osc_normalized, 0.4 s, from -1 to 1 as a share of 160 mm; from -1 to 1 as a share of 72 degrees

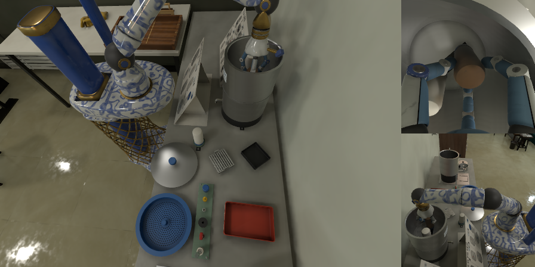R 595 29 1043, -1 -17 -99, -92 -38 7, 45, tips 0 -30 147, 27 17 147, -26 15 147. Camera 478 -576 1593, -11 48 -87, 99 10 -7

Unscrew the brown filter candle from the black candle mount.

[0.002, 0.000, 0.003, 0.006, 0.106, 0.641, 0.58, 0.000, 0.016, -0.006, -0.021, -0.021, -0.011, 0.030, -0.015, -0.014]
